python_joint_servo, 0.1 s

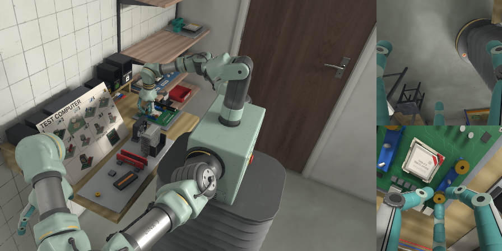R joints 92 54 -115 75 -106 80 85, 534 -441 54, 0 0 -100, -1 100 0, 21, tips 0 -19 146, 16 9 146, -16 9 146. L joints 139 81 -114 119 -123 137 -85, 329 427 307, -1 0 -100, 30 -95 0, 142, tips 0 82 147, 71 -41 147, -71 -41 147. Torso joints 373. Base. Camera -89 765 1011, 24 -76 -60, -92 -38 12
right.servo_j([1.603, 0.949, -2.000, 1.308, -1.841, 1.403, 1.489])
right.gripper.move(0.021)
right.move_thumb(0.000, -0.019, 0.146)
right.move_index(0.016, 0.009, 0.146)
right.move_middle(-0.016, 0.009, 0.146)
left.servo_j([2.420, 1.412, -1.989, 2.084, -2.152, 2.394, -1.477])
left.gripper.move(0.142)
left.move_thumb(0.000, 0.082, 0.147)
left.move_index(0.071, -0.041, 0.147)
left.move_middle(-0.071, -0.041, 0.147)
torso.move(0.373)
base.move(0.000, 0.000, 0.000)

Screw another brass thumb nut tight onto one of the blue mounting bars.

right.servo_j([1.627, 0.942, -2.040, 1.309, -1.815, 1.384, 0.858])
right.gripper.move(0.022)
right.move_middle(-0.017, 0.010, 0.146)
left.servo_j([2.421, 1.412, -1.989, 2.083, -2.152, 2.396, -1.478])
